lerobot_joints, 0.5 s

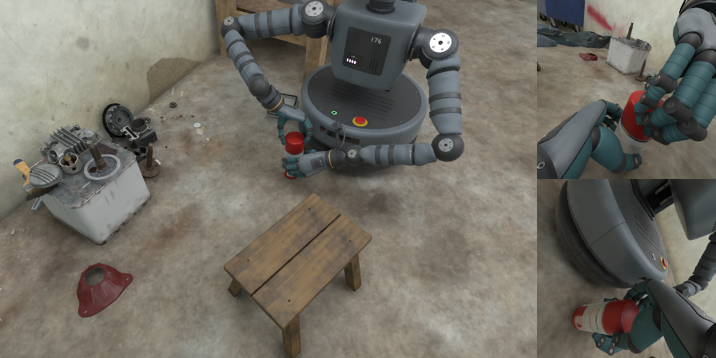R joints 61 69 -83 123 110 -60 -103, 283 -129 164, 25 24 -94, -72 69 -1, 57, tips 14 11 124, 21 82 126, 3 83 126, -13 77 121, -27 79 109. L joints 50 31 -104 100 -7 -8 123, 292 -118 89, -40 -71 -58, -87 49 0, 59, tips 15 -9 125, 22 -84 126, 4 -84 125, -12 -79 121, -27 -80 109. Torso joints 22. Camera 1088 224 972, -57 -32 -76, -49 87 0
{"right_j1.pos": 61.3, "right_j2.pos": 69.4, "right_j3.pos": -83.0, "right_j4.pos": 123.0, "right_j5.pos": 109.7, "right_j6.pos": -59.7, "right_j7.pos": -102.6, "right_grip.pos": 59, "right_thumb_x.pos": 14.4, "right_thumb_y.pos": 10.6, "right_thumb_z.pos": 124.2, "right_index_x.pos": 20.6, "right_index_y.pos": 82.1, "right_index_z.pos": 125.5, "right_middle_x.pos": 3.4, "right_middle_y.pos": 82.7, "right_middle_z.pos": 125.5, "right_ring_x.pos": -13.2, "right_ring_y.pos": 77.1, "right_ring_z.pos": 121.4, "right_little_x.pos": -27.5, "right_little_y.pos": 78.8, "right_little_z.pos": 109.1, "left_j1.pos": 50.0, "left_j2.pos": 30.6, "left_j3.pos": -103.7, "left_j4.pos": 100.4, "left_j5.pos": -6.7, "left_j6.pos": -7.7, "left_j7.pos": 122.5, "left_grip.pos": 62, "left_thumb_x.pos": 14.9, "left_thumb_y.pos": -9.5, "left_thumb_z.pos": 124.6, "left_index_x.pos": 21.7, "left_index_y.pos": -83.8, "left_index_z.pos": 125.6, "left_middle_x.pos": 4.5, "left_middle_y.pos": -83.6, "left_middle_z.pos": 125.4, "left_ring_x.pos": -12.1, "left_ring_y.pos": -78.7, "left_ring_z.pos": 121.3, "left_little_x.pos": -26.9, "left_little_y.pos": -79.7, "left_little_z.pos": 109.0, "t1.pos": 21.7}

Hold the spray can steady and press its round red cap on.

{"right_j1.pos": 59.4, "right_j2.pos": 68.7, "right_j3.pos": -83.8, "right_j4.pos": 121.4, "right_j5.pos": 108.4, "right_j6.pos": -58.4, "right_j7.pos": -104.1, "right_grip.pos": 45, "right_thumb_x.pos": 16.6, "right_thumb_y.pos": 41.7, "right_thumb_z.pos": 118.0, "right_index_x.pos": 20.1, "right_index_y.pos": 66.7, "right_index_z.pos": 123.7, "right_middle_x.pos": 4.4, "right_middle_y.pos": 72.7, "right_middle_z.pos": 123.4, "right_ring_x.pos": -12.1, "right_ring_y.pos": 73.3, "right_ring_z.pos": 121.4, "right_little_x.pos": -27.4, "right_little_y.pos": 78.6, "right_little_z.pos": 109.1, "left_j1.pos": 50.0, "left_j2.pos": 30.6, "left_j3.pos": -103.7, "left_j4.pos": 100.4, "left_j5.pos": -6.7, "left_j6.pos": -7.5, "left_j7.pos": 122.6, "left_grip.pos": 46, "left_thumb_x.pos": 15.8, "left_thumb_y.pos": -39.0, "left_thumb_z.pos": 119.6, "left_index_x.pos": 20.2, "left_index_y.pos": -66.2, "left_index_z.pos": 123.4, "left_middle_x.pos": 4.0, "left_middle_y.pos": -75.2, "left_middle_z.pos": 124.1, "left_ring_x.pos": -12.5, "left_ring_y.pos": -75.7, "left_ring_z.pos": 120.6, "left_little_x.pos": -27.0, "left_little_y.pos": -79.5, "left_little_z.pos": 109.1, "t1.pos": 21.0}
